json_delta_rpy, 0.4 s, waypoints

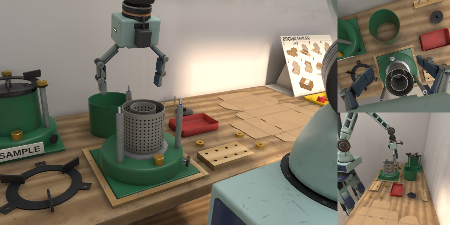R 502 106 184, 20 -2 -98, 1 -100 2, 138. Base. Camera -112 361 398, 79 -48 -39, -50 -87 5

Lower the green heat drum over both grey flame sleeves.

{"arm": {"position": {"x": 150.9, "y": 5.4, "z": -67.9}, "rotation": {"roll": 0.6, "pitch": 11.5, "yaw": 0.1}}, "base": {"forward": -0.2, "left": 0.1, "turn_left": 0.0}}
